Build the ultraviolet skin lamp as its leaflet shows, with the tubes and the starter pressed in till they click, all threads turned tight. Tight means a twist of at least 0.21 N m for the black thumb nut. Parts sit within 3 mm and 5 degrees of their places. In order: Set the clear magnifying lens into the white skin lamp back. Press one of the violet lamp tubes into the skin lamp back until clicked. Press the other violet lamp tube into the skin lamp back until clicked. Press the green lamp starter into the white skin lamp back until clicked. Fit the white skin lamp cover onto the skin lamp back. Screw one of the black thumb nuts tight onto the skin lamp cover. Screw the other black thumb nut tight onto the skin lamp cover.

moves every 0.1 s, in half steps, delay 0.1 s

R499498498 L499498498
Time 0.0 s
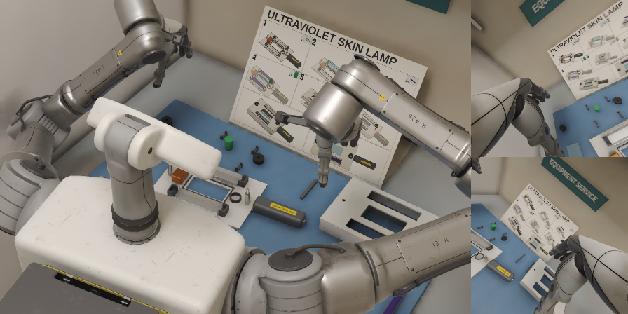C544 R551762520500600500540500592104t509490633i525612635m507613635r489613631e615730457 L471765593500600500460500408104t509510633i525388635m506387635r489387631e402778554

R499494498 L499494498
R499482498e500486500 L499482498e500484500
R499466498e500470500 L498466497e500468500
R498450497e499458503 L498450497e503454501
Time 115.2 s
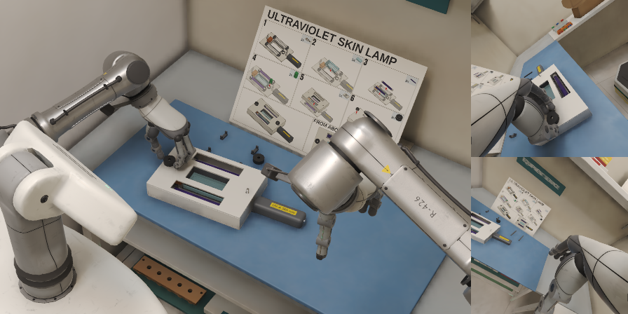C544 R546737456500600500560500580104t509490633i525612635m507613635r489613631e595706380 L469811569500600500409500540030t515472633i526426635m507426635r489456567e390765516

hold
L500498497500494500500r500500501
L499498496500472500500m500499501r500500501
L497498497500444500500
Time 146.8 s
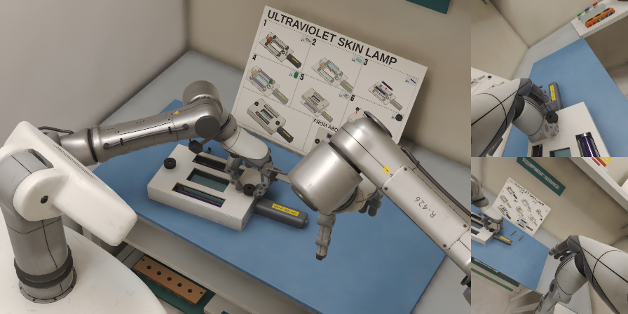C544 R546737456500600500560500580104t509490633i525612635m507613635r489613631e595706380 L513810546498600499400498507027t515471634i526428635m507427636r489456565e409767516

L503500497503378500500t500497500i500502500m500503500r500501506
L501498499503378500500t501495500i500505500m500505500
L500498497504380501500m500505500
L500498497504398501500t501496500i500505500m500501500
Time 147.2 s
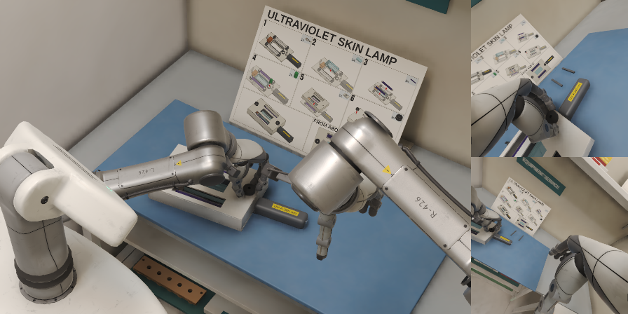C544 R546737456500600500560500580104t509490633i525612635m507613635r489613631e595706380 L514810546500600498430498429025t515470634i526428635m507428636r489457570e414782504

L500498497504426501500i499500500
L499498499503484503500t500498499i499503499m500503498
L497500500503538503500t501491497i499505498m500507497r500500498
L496500501501584501500t501485495i499509497m500510496r500500497e434474547
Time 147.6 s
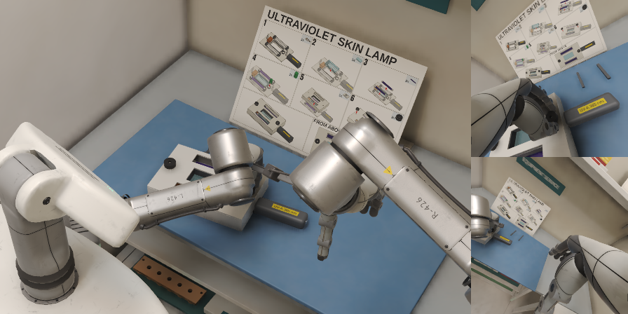C544 R547737456500600500560500580104t509490633i525612635m507613635r489613631e595706380 L514810546501600499472499404022t516468634i526430636m507429636r489457571e425786496

L496498501500608500500t501484496m500508498r500500497
L497498500499620499500t501485495r500500497
L497498500499622499500t501485495r500500497
L499498499499622499500t501485495r500500497
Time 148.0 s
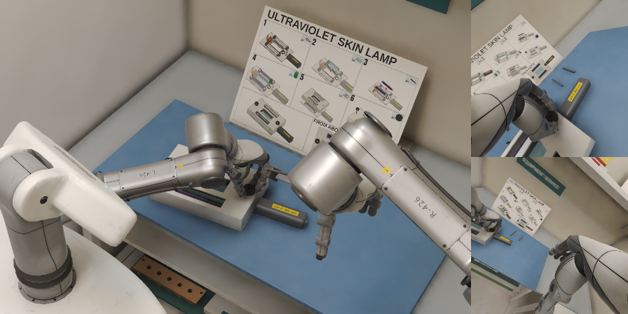C544 R546737456500600500560500580104t509490633i525612635m507613635r489613631e595706380 L514810546499600500423499436019t516467634i526431635m507431635r489457568e411779507

L500498500496620499500t501485495r500499497e518416559
L500498500496620499500t501484495r500499497
L500496500497618497500t501488497i499505499m500505498r500500498
L500496497497602497500t500496499i500502500m500501500r500501501
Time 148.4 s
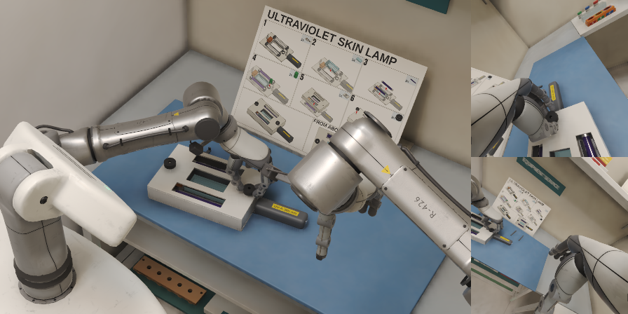C544 R546737456500600500560500580104t509490633i525612635m507613635r489613631e595706380 L514810546499600501404498528019t516467633i526432635m507432635r489456564e412762519

L500496497497578500500t500501500i500499500m500499500r500501502
L500494497497546500500
Li500499500m500499500
L499496496t500500499i500499500m500498500
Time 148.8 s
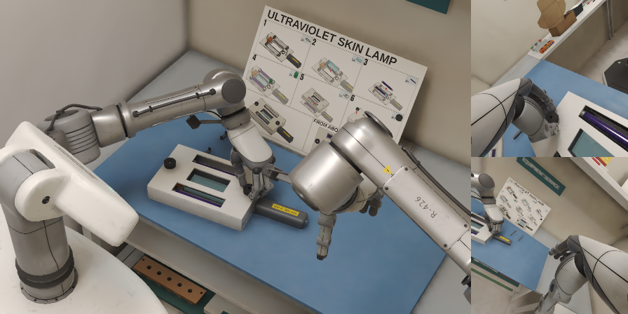C544 R546737456500600500560500580104t509490633i525612635m507613635r489613631e595706380 L514810547500600500434500575023t515469634i526430635m507431635r489457565e426753521

Lt500502500i500497500m500497500
Lm500497500
hold
hold
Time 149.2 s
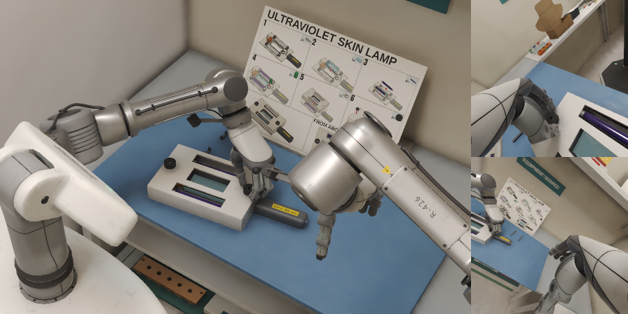C544 R546737456500600500560500580104t509490633i525612635m507613635r489613631e595706380 L514810546500600499435501576027t515471634i526428635m507428635r489457565e427753521

L499500499
hold
hold
hold
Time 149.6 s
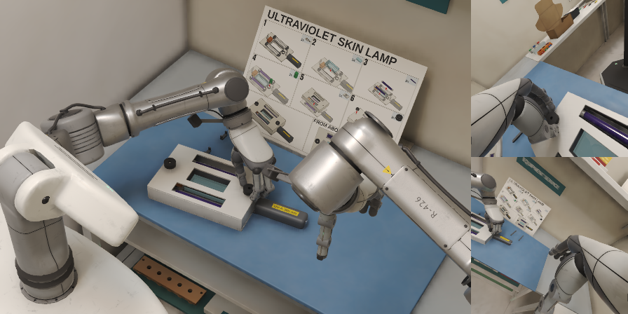C544 R546737456500600500560500580104t509490633i525612635m507613635r489613631e595706380 L514810546500600499435501576028t515472634i526427635m507427635r489457565e428753521

L496498499501472501500
L496498499501442501500
L494498497500412500500m500499500r500500501
L494498497501392499500t500501500i500499500r500500503
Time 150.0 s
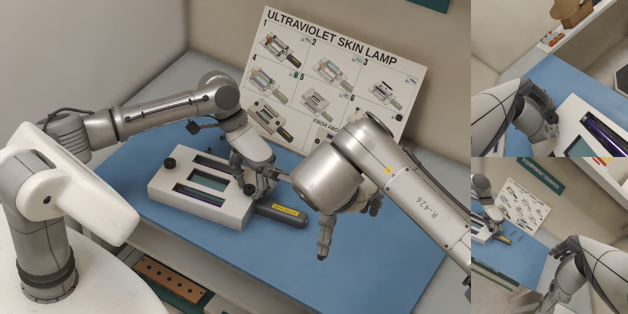C544 R546737456500600500560500580104t509490633i525612635m507613635r489613631e595706380 L514810547499600500417499556028t515472634i526427635m507427635r489457565e421756521

L494500497501382499500m500499500r500500505e429566467
L497500494501378499500m500499500
L500498494503378497500r500500503
L501498496504378499500i499501500m500502500r500500502
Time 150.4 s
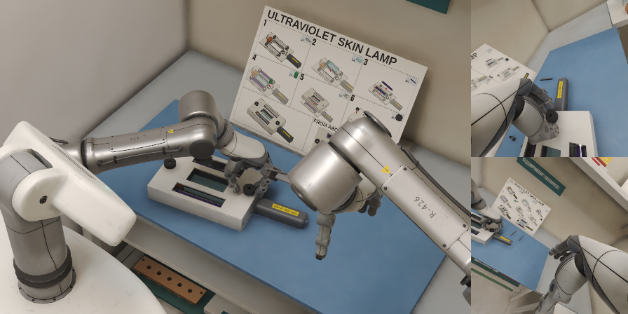C544 R546737456500600500560500580104t509490633i525612635m507613635r489613631e595706380 L513810546498600498403498475030t515472634i526426635m507426635r489457570e407768515

L503498497503378500500t500497500i499504500m500505500
L501498496503382500500i500504500
L500498497504398501500t500497500i500504500m500505500
L500498497504426501500t500497500i500499500m500502500
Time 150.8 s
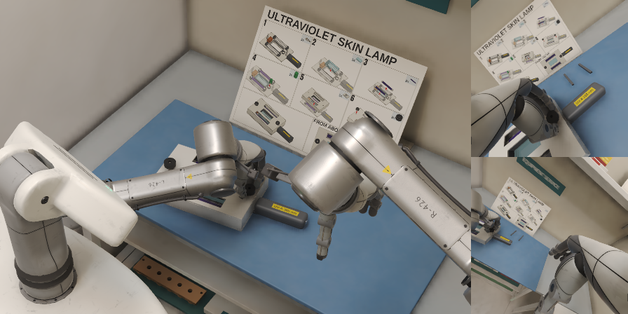C544 R546737456500600500560500580104t509490633i525612635m507613635r489613631e595706380 L513810546501600498454499411024t515470634i526429635m507429635r489457571e417782503

L499498499503482503500t500497501m500500499
L497500497501540501500t500500501m500500499
L496500499501584501500t500496499i500504500m500505499r500500499
L496500501500610500500t501489496i499507498m500508498r500500497
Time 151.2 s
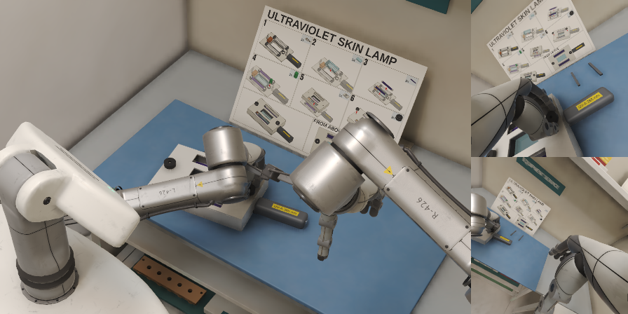C544 R546737456500600500560500580104t509490633i525612635m507613635r489613631e595706380 L514810546500600499455499411024t515469635i525428635m507429635r489457571e421784500

L497498500499620499500t501484495i499509498m500509497
L499496499497622497500t501485495r500500497
L499496499497622497500t501485495i499508498m500508497r500500497
L499496499497622497500t501485496r500500497
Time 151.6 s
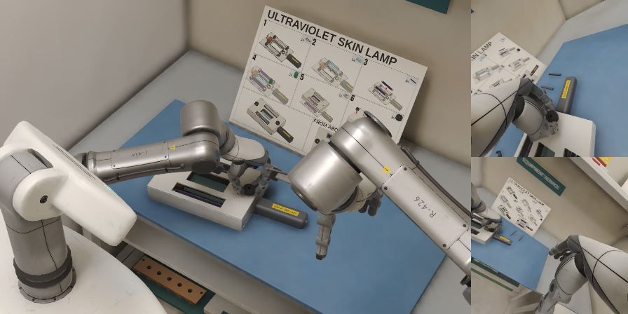C544 R546737456500600500560500580104t509490633i525612635m507613635r489613631e595706380 L514811546498600500407498465019t516467634i525431635m507432635r489457568e408773512

L499496499497620497500t501485496r500500497
L500494497496618499500t501489497i499506498m500506498
L499494496496602499500t500496499i500502500m500502500r500500501
L499494496496574499500t500501500i500499500m500499500
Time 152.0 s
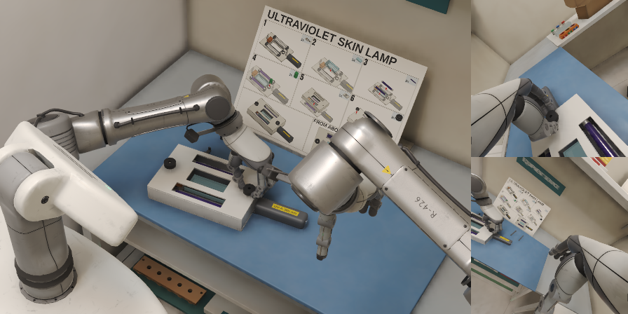C544 R546737456500600500560500580104t509490633i525612635m507613635r489613631e595706380 L514811547499600501417499556019t516467634i525431635m507432635r489457564e416757522

L497494494497516500500
L497496494500460500500i500499500
L494498497501416501500t500500499i500498500m500499500
L494498497501390501500t500501499i500497500m500497500e416552482
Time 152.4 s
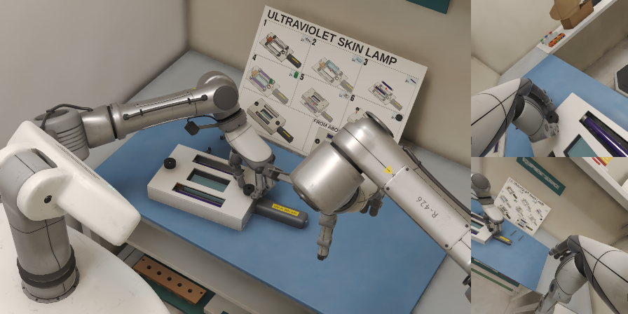C544 R546737456500600500560500580104t509490633i525612635m507613635r489613631e595706380 L514810547499600500417500556024t515470634i526429635m507430635r489457566e420754522

L497498497500380500500
L499500496500378497500m500499499
L500500497503380497500m500500499e495584445
L501498496504378499500t500501501i500501500m500501500r500500505
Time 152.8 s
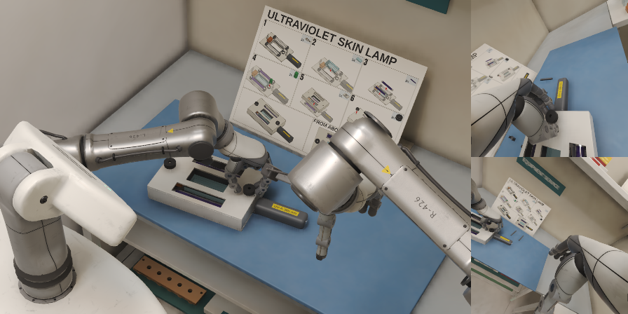C544 R546737456500600500560500580104t509490633i525612635m507613635r489613631e595706380 L513810546498600498403498475028t515471633i526427635m507427635r489457566e406766517

L501498496504378499500t500498501i500504500m500499500
L501496496503380500500i500499500m500499501
L500498497504398501500t501496500i500498500
L500498497504426501500t501496500i500498500
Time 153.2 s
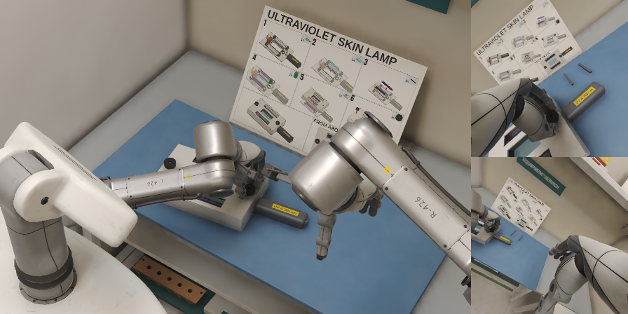C544 R546737456500600500560500580104t509490633i525612635m507613635r489613631e595706380 L513810546501600498455498411026t515469634i526427635m507426635r489457571e416781504

L500498500504482501500
L500498500501538501500t499500500i500501500m500502499e471484524
L496498501501584501500t500495498i499503499m499504498r500500499
L496498501500610500500t501488497i499506499m499507498r500500497
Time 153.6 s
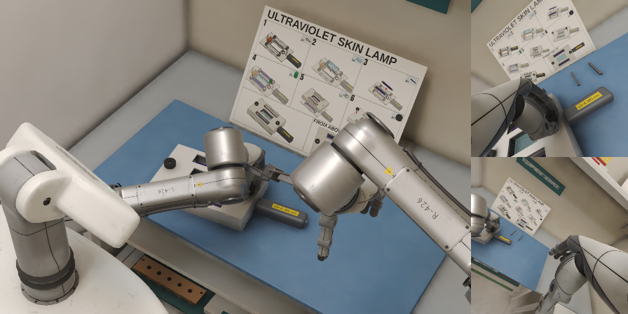C544 R546737456500600500560500580104t509490633i525612635m507613635r489613631e595706380 L514811546499600500455499411024t516468634i526427635m507427635r489457571e420783501

L497496503499620499500t501484495i499507498m500507498r500500497
L497496503497622497500t501486496r500500497
L500496503497622497500t501485496i500505499m500507498r500500497
L500496503497620497500t501485496r500500497
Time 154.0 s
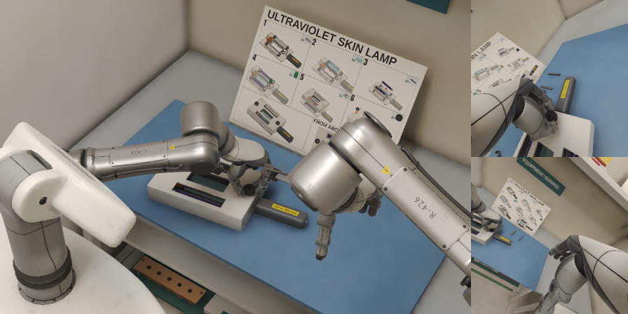C544 R546737456500600500560500580104t509490633i525612635m507613635r489613631e595706380 L513811546498600500406498465020t516466634i525430634m507429634r489457568e407771514

L500494503496620496500t501485495r500499497
L501494501496618496500t501489496i499503499m500505498r500500498
L501494499497602497500t500497499i500501499m500502499r500500501
L503494497499572499500t500501500i500500499m500500499
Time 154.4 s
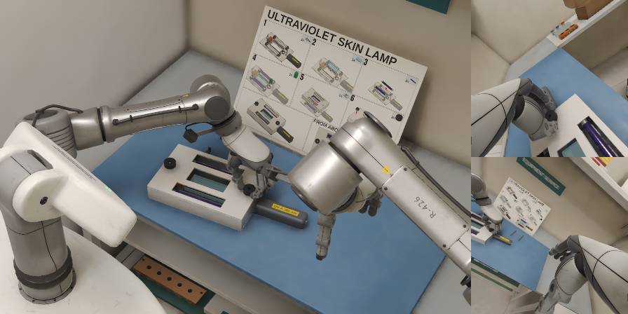C544 R546737456500600500560500580104t509490633i525612635m507613635r489613631e595706380 L513811547500600500417499556020t516466633i525430635m507429634r489456564e415755523

L501494496497516500500i500499500m500499500
L500494497499462501500t500501500
L496498499501416501500i500498501m500498501
L494498497503392500500t500501500i500497500m500497500
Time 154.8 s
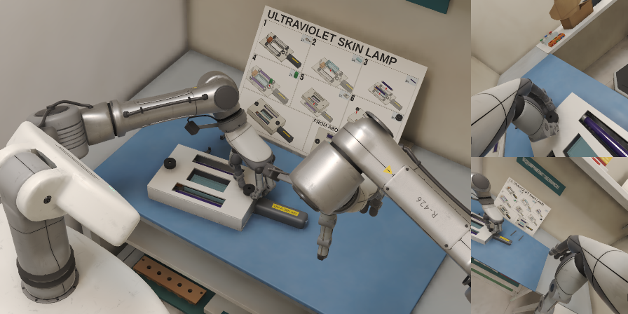C544 R546737456500600500560500580104t509490633i525612635m507613635r489613631e595706380 L514811547499600500422500562024t515469634i525429634m507429634r489456566e420753523

L496498496501382499500m500498500e426558475
L500498494500382497500m500501500
L503500494501382496500t500503500m500501500r500500502
L501500496503380497500t500499500i500498501m500499501r500500506
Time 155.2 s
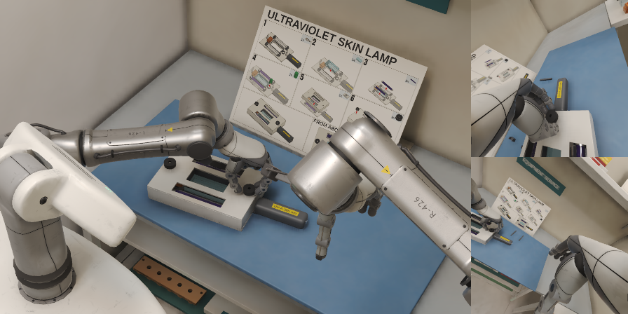C544 R546737456500600500560500580104t509490633i525612635m507613635r489613631e595706380 L513810546499600499403498477027t515470634i525426634m507427635r489456566e405763519

L500498497503378500500t501496500i500502501
L500498497504380501500i500506501
L501498499504396501500i500504500m500499500
L501498496504420501500t500499500i500501500m500501500
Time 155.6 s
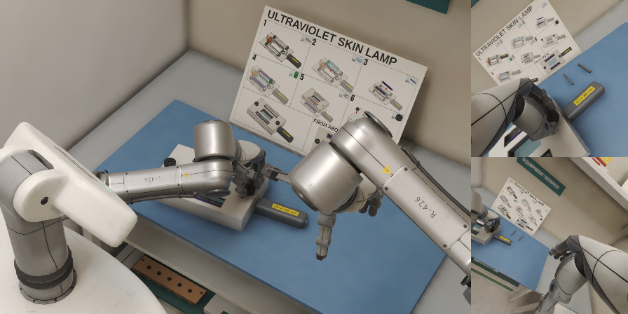C544 R546737456500600500560500580104t509490633i525612635m507613635r489613631e595706380 L513810546501600498453499412024t516467634i526428636m507425635r489456571e414778507

L500498497503452503500t500493498i499503499m500505499r500500498
Lt501487496i499506498m500508498r500500497
Lt501484495i499508497m500507497r500500497
Lt501484495i499508498m500506498r500500497
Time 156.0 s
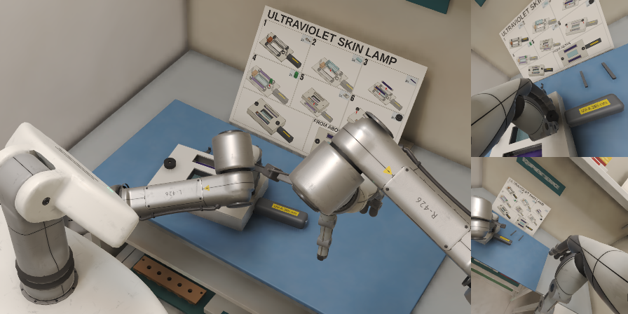C544 R546737456500600500560500580104t509490633i525612635m507613635r489613631e595706380 L514810546500600499480499402021t516466634i525429635m507430635r489456570e424782501

L497498500500502500500t501484495r500500497
L499498501500524500500t501484495r500500497
L499498501500552500500t501484496r500500497
L499498501500584500500t501484496m499504499r500499497
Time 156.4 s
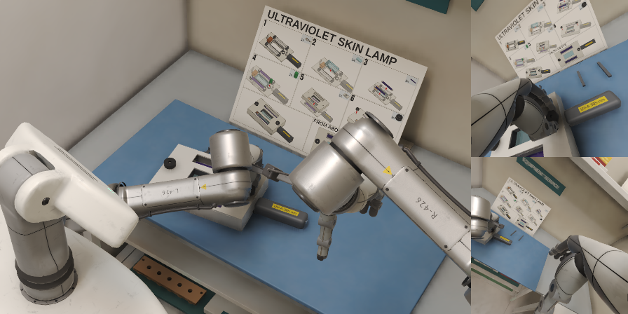C544 R546737456500600500560500580104t509490633i525612635m507613635r489613631e595706380 L514810546499600500469499405019t516466634i525430635m507431634r489456565e423782502

L500498500499608499500t501484495r500499497e421452554
L500498500499620499500t501484495r500499497
L500498500497622497500t501484495r500499498
L501498499497620497500t501484495
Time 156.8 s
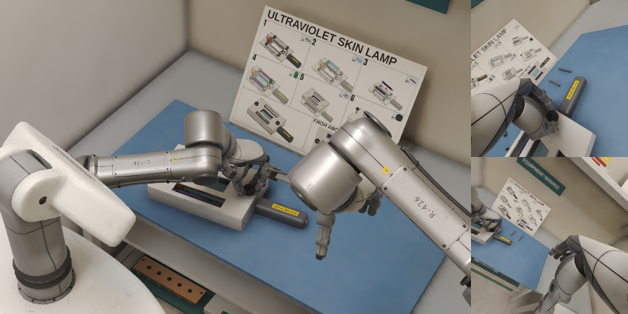C544 R546737456500600500560500580104t509490633i525612635m507613635r489613631e595706380 L513811546498600501412498453019t516466634i525430635m506431634r489455561e408773512

L501498499497616497500t501484495r500498499
L501498499497616497500t501484495e551432533
L500498497496616499500t500486496i499507498m501503499
L501496496496604499500t500494498i500503499m500501499r500501500
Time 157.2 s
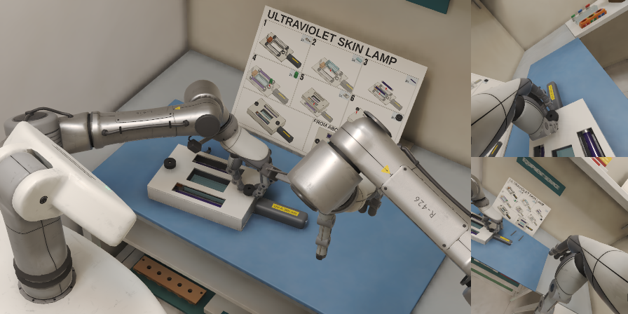C544 R546737456500600500560500580104t509490633i525612635m507613635r489613631e595706380 L513811547499600501406498534019t516466634i525430635m506431634r489453560e409756522

L501496493496584499500t500501500i500501500m499500500
L500496494497534500500i500499500m499500500
L499496493499476501500t500501500m500499500
L496498496500428500500i500498500m500498500
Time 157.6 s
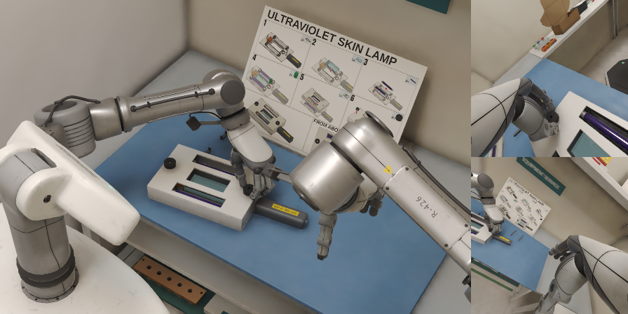C544 R546737456500600500560500580104t509490633i525612635m507613635r489613631e595706380 L514811547499600500428500569022t515469634i525429635m505431634r489454560e424750523

L494500497500402500500t500500499i500498500m500497500
L494500497501388499500t500502499i500497500m500497500
L497498494501384499500t500502500i500498500m500498500
L501498493501384499500m500499500e477576458
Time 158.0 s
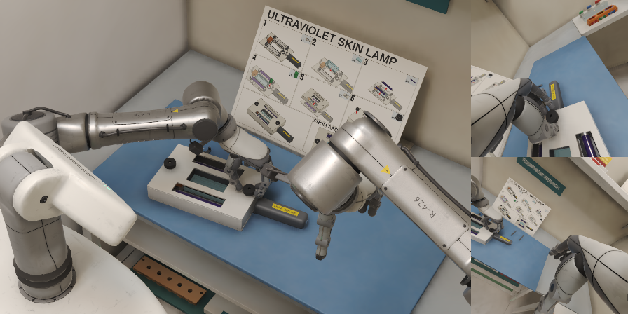C544 R546737456500600500560500580104t509490633i525612635m507613635r489613631e595706380 L513811547498600500400498506027t515470633i525426635m506428634r489454560e408756522

L503500494501382499500t500502500r500501503
L501500496503378497500t500498500i500503500m501502501r500503511
L500498497504376499500t501496500i500505500m501503501
L500500497504388501500t500497501m501503501
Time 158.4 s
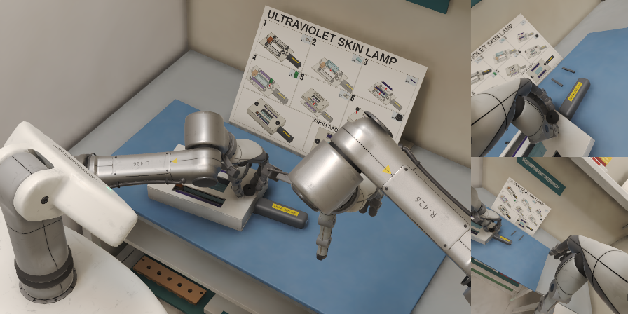C544 R546737456500600500560500580104t509490633i525612635m507613635r489613631e595706380 L513810546500600498430499428027t515471634i525427635m506428635r489457568e408772513

L500498497503410503500t500497500i500505500m500505500
Lt500498499i500501499m500501499
L499500499503512503500t500492498i499504499m500504498r500499498
L497500500501564501500t501487496i499507498m500507497r500500497e449476532
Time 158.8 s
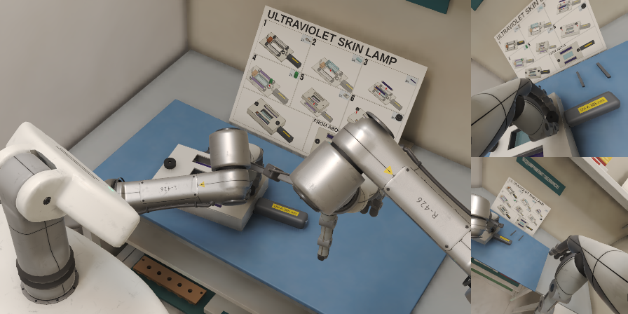C544 R547737456500600500560500580104t509490633i525612635m507613635r489613631e595706380 L514810546500600499472499404022t516468634i526430635m506430635r489457571e421780504

L497498500500598500500t501485496m500508497r500500497
L497498500499616499500t501485496i499507498m500508497r500500497
L497498500499622499500t501485496r500500497
L497498500497618497500t501485496r500500497
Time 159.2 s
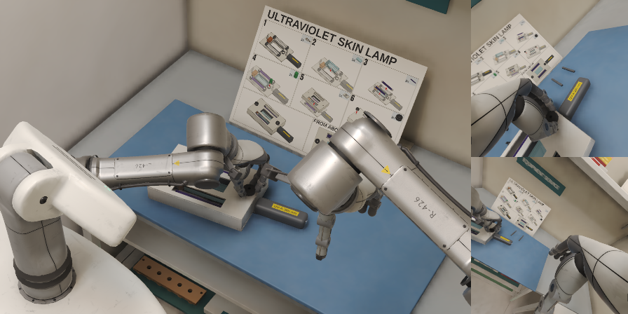C544 R546737456500600500560500580104t509490633i525612635m507613635r489613631e595706380 L514811546498600500416499445019t516467634i526432635m507431635r489457567e409772512

L497498500497614497500t501486496r500499497
L499498501497612497500t501485495r500499497
L500498500497612497500t501485495r500499497
L499496499497610497500t500490498i499505499m500505499r500500499
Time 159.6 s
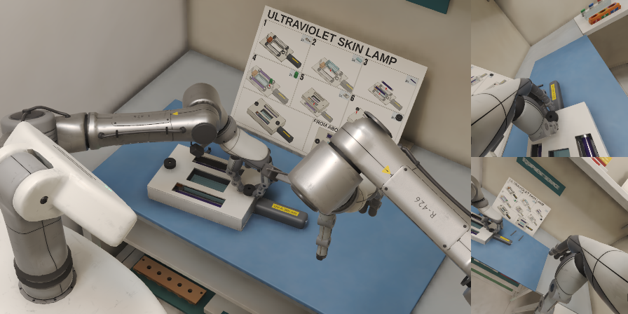C544 R546737456500600500560500580104t509490633i525612635m507613635r489613631e595706380 L514811547499600501403499524019t516466634i526432635m507431635r489456563e407756523

L500496497497594497500t500498500i500501500m500501500r500500501
L501496496497562500500t500501500i500500499m500500499
L499496496499506501500i500499500m500499500
L497498497499452501500t500500499m500499500
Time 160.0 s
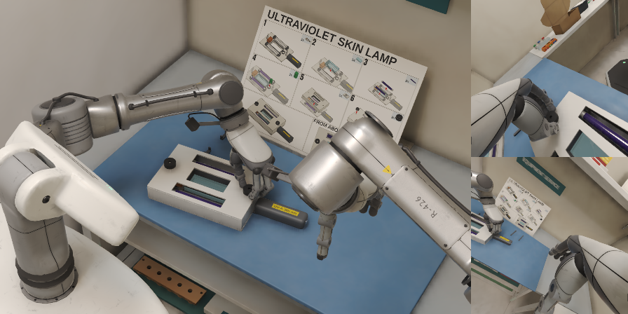C544 R546737456500600500560500580104t509490633i525612635m507613635r489613631e595706380 L514811547500600500430500571022t515469634i526431635m507430635r489456563e423749524

L496500499501412501500t500500499i500498500m500498500
L496500496500394500500t500503500i500497500m500496500e418548487
L497498494501386499500i499497500m500497500e435572469
L500498494501384499500i500498500r500501501
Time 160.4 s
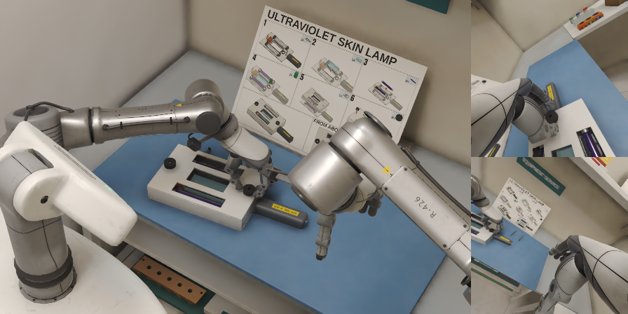C544 R546737456500600500560500580104t509490633i525612635m507613635r489613631e595706380 L513811546498600499401498516027t515470633i526428635m507426635r489456563e409754524

L501498496503382497500t500502500i500499500r500501504
L501500496503380497500t500499500i500501500m500501500r500501508
L500500497503378500500t501496500i500504500m500504500
L500498497503380500500t500497500m500504500
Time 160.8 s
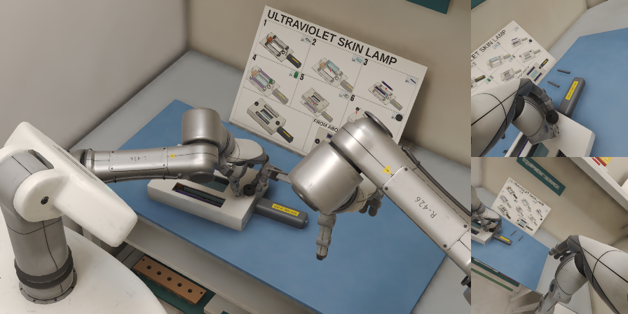C544 R546737456500600500560500580104t509490633i525612635m507613635r489613631e595706380 L513810546500600498423499437028t515471634i526427635m507426635r489457570e406770514

L500498497504398501500t500497500i500505500m500505500
L500500497503426503500t500498501i500499500m500505500
L499500499503482503500t500498501
L499500499501540501500t500498499i499503499m500501499r500500499
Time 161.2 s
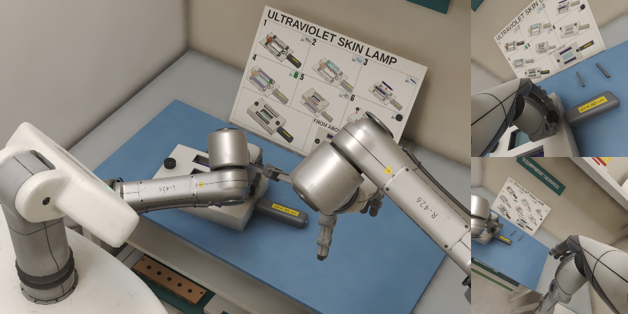C544 R546737456500600500560500580104t509490633i525612635m507613635r489613631e595706380 L514810546501600499474499403023t515469634i526429635m507431636r489457572e421780504

L497500500501584501500t501491497i499507499m500504498r500500497
L497500500500608500500t501486495i499509498m500506497
L499498499499620499500t501485495i499508498m500507497r500500497e434428561
L499498499499622499500t501486496i499508498r500500497
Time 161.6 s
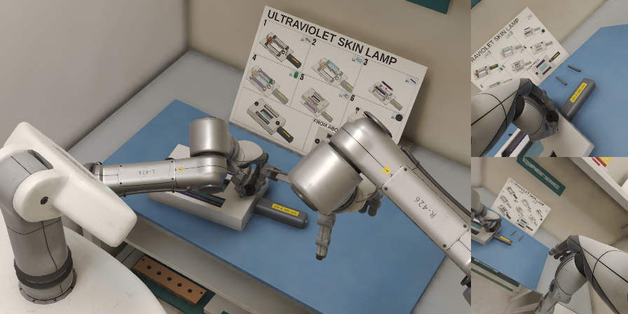C544 R546737456500600500560500580104t509490633i525612635m507613635r489613631e595706380 L514811546499600500423499436019t516467633i526431635m507432635r489457569e411775510

L499498499497618497500t501486496r500500497
L499498499496616499500t501486496r500500497e523420545
L499496499497614500500t501486496r500499497
L500496497496614499500t500488496i499507498m500505498
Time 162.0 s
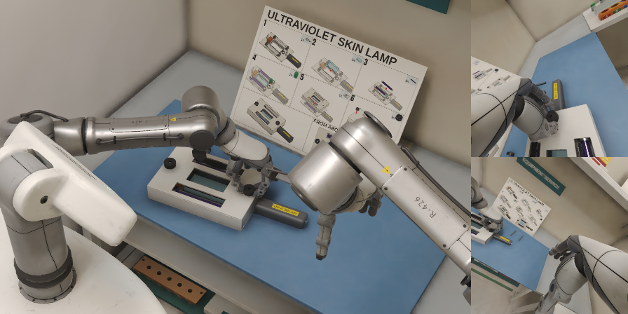C544 R546737456500600500560500580104t509490633i525612635m507613635r489613631e595706380 L514811547499600501401499516019t516467633i526431635m507432634r489457565e406758522

L500496497496602499500t500495499i499503499m500502499r500500501
L499494496496584499500t500501500i500499500m500499500r500501502
L499494496499552499500
Li500499500m500499500
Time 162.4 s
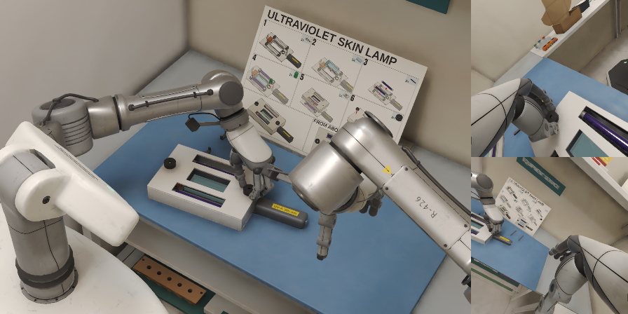C544 R546737456500600500560500580104t509490633i525612635m507613635r489613631e595706380 L514811547500600500432500573022t515468634i526430635m507431635r489457565e423749524

Lt500500499i500499500m500499500
Lt500502500i500498500m500498500
Lt500503500i500497500m500497500
L500498497499498501500
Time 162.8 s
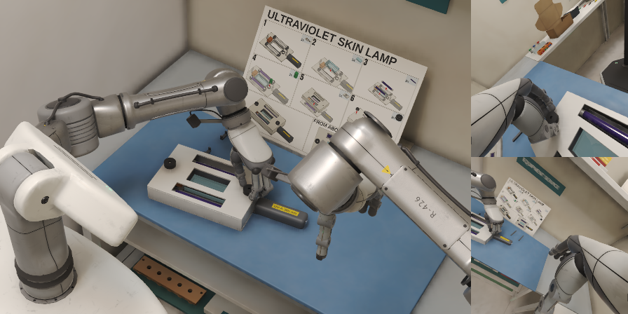C544 R546737456500600500560500580104t509490633i525612635m507613635r489613631e595706380 L514810547500600500435500576025t515470633i526428635m507429635r489457565e426748524

L499500499499476501500i500498500m500498500r500500502
L497500497501448501500m500498500r500500504
L493500499503418500500t500501501r500500504
L493498496501396499500r500500503e407540492
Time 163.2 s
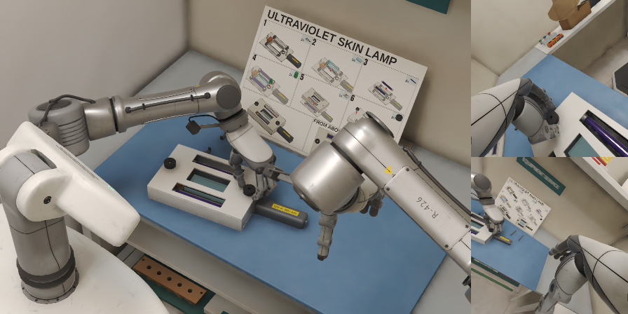C544 R546737456500600500560500580104t509490633i525612635m507613635r489613631e595706380 L514811547499600500418499558030t515472634i526426635m507426635r489457568e421750524

L493498496501386499500m500499501e425566474
L497498494501384499500r500500501e454582458
L501500496503384497500
L503498497503380497500t500498500i500501500m500501500
